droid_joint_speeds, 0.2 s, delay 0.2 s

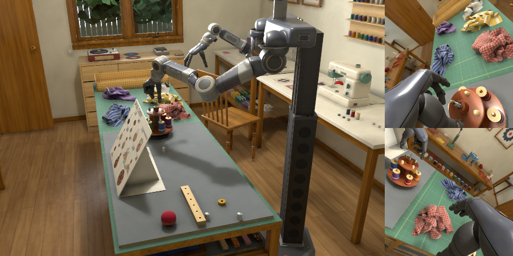R joints 85 68 -63 108 76 -84 -1, 440 -364 317, 0 0 -100, 97 26 0, 96, tips 15 -12 123, 21 106 124, 4 106 125, -13 107 122, -28 104 102. L joints 1 68 -52 49 59 -66 -17, 638 -53 221, -2 0 -100, -61 79 1, 55, tips 15 -3 126, 20 -93 127, 5 -52 105, -10 -40 66, -21 -39 60. Torso joints 726. Base. Camera 309 1778 841, 7 -92 -39, -100 -7 -2

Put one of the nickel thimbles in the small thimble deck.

[0.00, 0.00, 0.00, 0.00, 0.00, 0.00, 0.00, 0.00, 0.000, 0.000, 0.000, 0.000, 0.000, 0.000, 0.000, 0.000, 0.000, 0.000, 0.000, 0.000, 0.000, 0.000, 0.000, 0.00, 0.00, 0.00, 0.00, 0.00, 0.00, 0.00, 0.25, 0.000, 0.000, 0.000, 0.000, 0.000, 0.000, -0.001, -0.002, -0.003, 0.000, 0.000, 0.000, 0.000, 0.000, 0.000, 0.000, 0.000, 0.000, 0.00]
